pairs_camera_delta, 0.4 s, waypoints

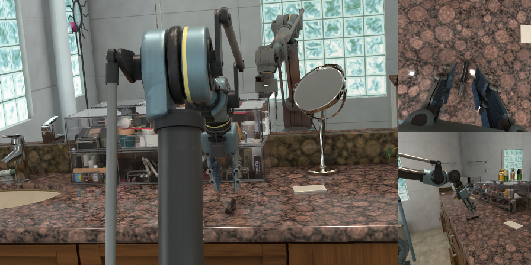R 71 119 1684, 15 82 55, 97 -3 -23, 40. Camera 484, -8 -98 -17

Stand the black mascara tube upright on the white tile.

position x=+9 y=+47 z=+10 rotation rx=+0.3 ry=-1.0 rz=-0.3
